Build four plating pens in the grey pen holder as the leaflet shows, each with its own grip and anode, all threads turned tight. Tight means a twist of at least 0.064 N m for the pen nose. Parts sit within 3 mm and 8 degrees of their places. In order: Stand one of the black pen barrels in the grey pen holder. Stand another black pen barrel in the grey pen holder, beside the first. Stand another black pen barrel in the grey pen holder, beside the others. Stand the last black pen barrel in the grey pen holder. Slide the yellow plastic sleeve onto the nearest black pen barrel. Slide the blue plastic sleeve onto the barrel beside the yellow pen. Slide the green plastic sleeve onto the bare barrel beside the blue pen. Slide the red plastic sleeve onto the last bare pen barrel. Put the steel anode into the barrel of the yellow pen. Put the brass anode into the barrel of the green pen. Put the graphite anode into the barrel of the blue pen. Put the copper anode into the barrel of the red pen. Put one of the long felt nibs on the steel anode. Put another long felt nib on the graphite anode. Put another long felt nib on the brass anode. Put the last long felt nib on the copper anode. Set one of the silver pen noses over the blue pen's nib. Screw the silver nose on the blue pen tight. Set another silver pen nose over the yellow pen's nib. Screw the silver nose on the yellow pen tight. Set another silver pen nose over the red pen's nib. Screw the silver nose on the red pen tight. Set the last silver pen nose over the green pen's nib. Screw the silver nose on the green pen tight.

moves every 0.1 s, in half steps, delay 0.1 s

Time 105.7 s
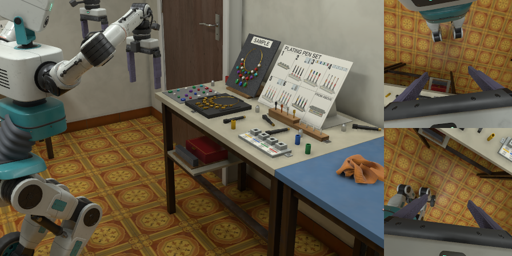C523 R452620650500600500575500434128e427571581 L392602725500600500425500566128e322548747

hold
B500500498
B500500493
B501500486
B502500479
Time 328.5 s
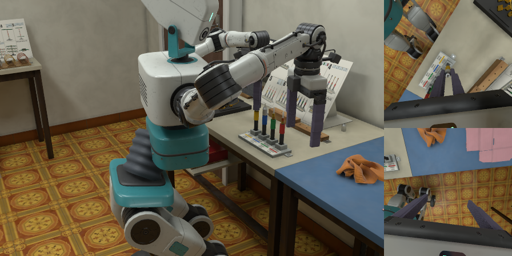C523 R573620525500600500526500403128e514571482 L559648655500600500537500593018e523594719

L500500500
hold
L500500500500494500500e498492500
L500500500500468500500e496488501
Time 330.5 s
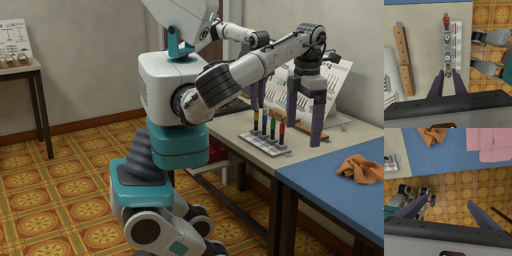C523 R573620525500600500526500403128e514570482 L559648655500600500425500433026e519582718

L500500500500394500500
L500500500500394500500
L500500500500392500500
L500500500500392500500e491474491
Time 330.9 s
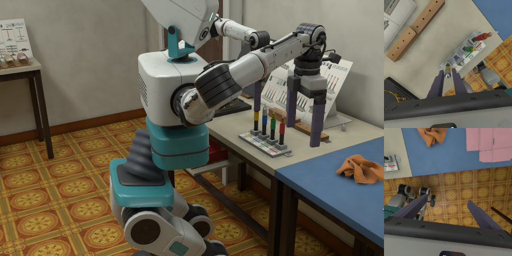C523 R573620525500600500526500403128e514571482 L560648655500600500497500400026e518577717

L500500498500392500500
L500498500500392500500
L500500500500392500500
L500500500500392500500
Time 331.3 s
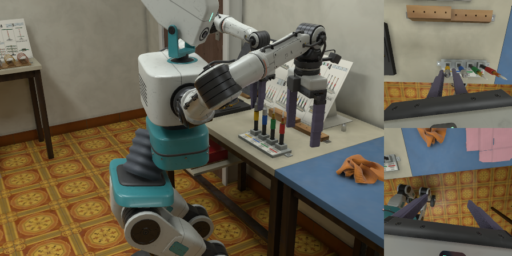C523 R573620525500600500526500403128e514571482 L560648655500600500578500437026e516571715

L498500500500394500500e490470485
L500500500500406500500
L500500500500424500500
L500500500500456500500
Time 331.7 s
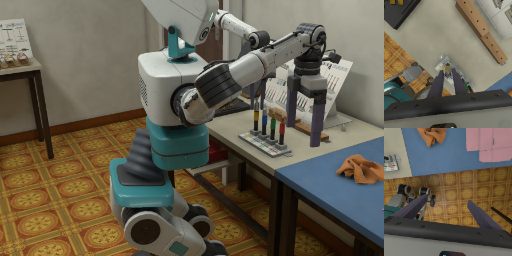C523 R573620525500600500526500403128e514570482 L559648655500600500600500500026e514566713

hold
L500500500500498500500
L500500502500500500474
hold
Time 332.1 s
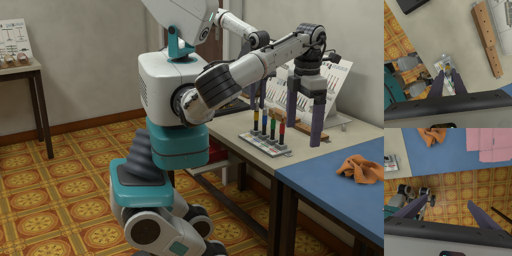C523 R573620525500600500526500403128e514571482 L559648655500600500598500520026e513565712

L500500500
hold
hold
hold
hold
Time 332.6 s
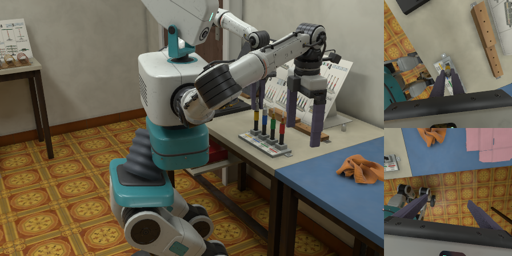C523 R573620525500600500526500403128e514571482 L559648655500600500598500519018e513565712

hold
L500500500500532500500
L500500500500566500500
L500500500500588500500
L500500500502600500500
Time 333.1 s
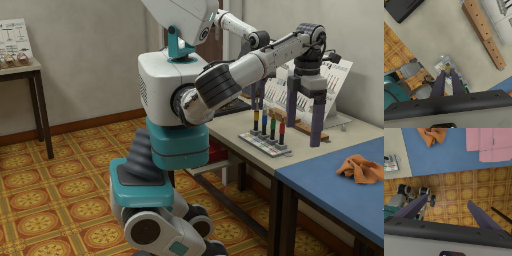C523 R573620525500600500526500403128e514571482 L559648655500600500600500495018e514567713

L500500500502606500500e509520507
L502500500500608500500
L502500502500608500500
L502500500500608498500
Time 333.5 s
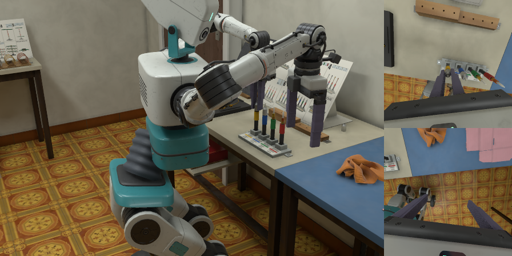C523 R573620525500600500526500403128e514571482 L559648655500600500567500426018e516572715

L500500500500608498500e505520507
L500500500500608500500
L500500500500608500500
L500500500500608500500
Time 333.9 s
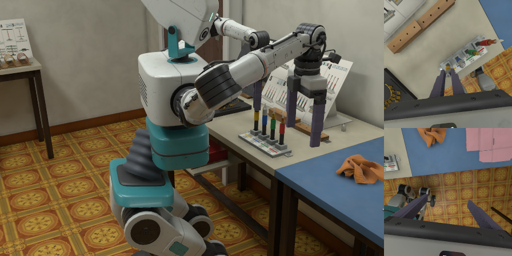C523 R573620525500600500526500403128e514571482 L559648655500600500482500402018e519579718

L500502500500608500500e505514503
L500502500500608500500
L500500500500608500500
L502500500500608500500
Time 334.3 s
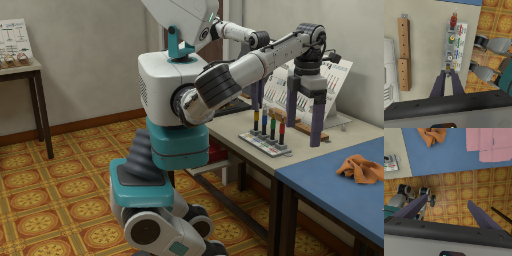C523 R573620525500600500526500403128e514571482 L559648655500600500422500438018e519581718

L502500500500608500500
L500500500500608500500e504514501
L500500500500606500500
L500500500500606500500
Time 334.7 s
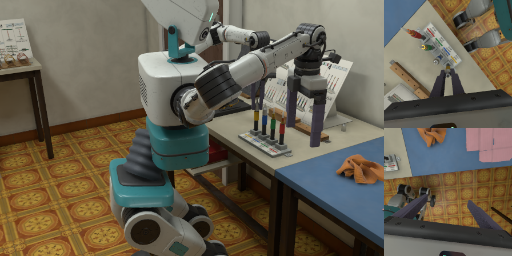C523 R573620525500600500526500403128e514571482 L559648655500600500401500515018e521586719

L502500500500608500500
L502500500500608498500e504514501
L502500500500608498500
L500500500500608498500
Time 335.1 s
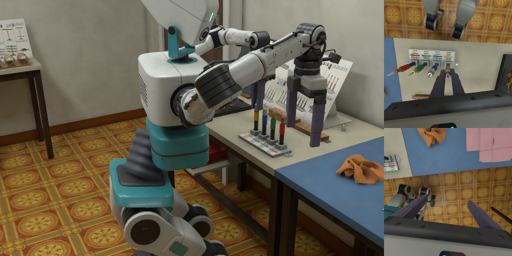C523 R573620525500600500526500403128e514571482 L559648655500600500443500582018e522590719

L500502498500608500500e504512499
L500500500500606500500
L500500500500594500500
L500500500500578500510
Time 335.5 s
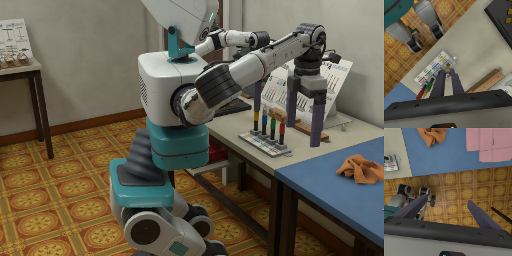C523 R573620525500600500526500403128e514571482 L559648655500600500529500596018e523594719

L500500500500546500508
hold
hold
hold
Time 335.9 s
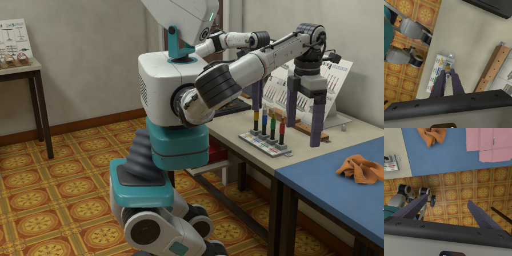C523 R573620525500600500526500403128e514571482 L559648655500600500554500584018e524595719

hold
L500500500500494500500
L500500500500468500500
L500500500500438500500
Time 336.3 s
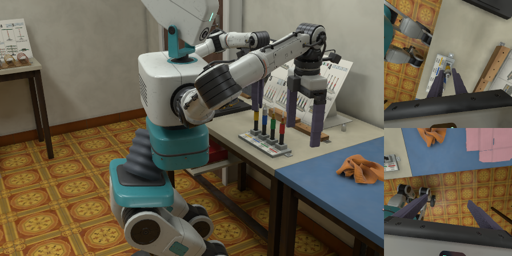C523 R573620525500600500526500403128e514571482 L559648655500600500553500585026e524595719

L500500500500414500500e496482499
L500500500500400500500
L500500500500394500500
L500500500500392500500
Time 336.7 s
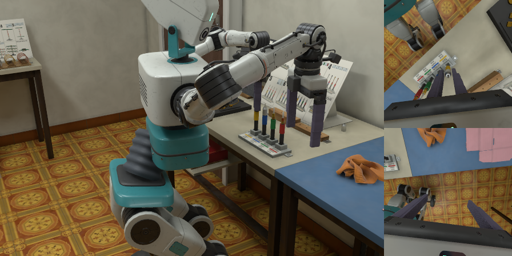C523 R573620525500600500526500403128e514571482 L559648655500600500495500600026e523592719

L500500500500392500500e494478499
L500500500500392500500
L500500500500392500500
L500500500500392500500
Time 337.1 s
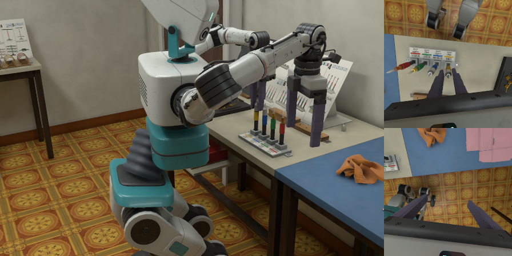C523 R573620525500600500526500403128e514570482 L559648655500600500424500565026e522588719

L500500500500392498500
L500500500500392498500e492480499
L500500500498392500500
L500500498498392500500
